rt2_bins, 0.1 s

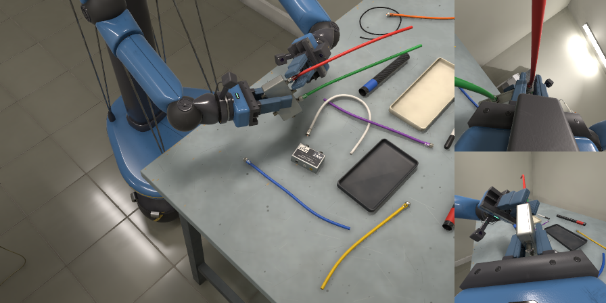R 562 -128 173, 60 80 -7, 80 -59 12, 24. L 574 -108 223, 20 -95 26, -70 4 72, 19. Base. Camera 876 -720 932, -35 44 -83, 79 61 -1

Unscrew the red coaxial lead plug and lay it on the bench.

0 128 128 128 128 128 128 253 128 128 128 128 128 128 255 128 128 128
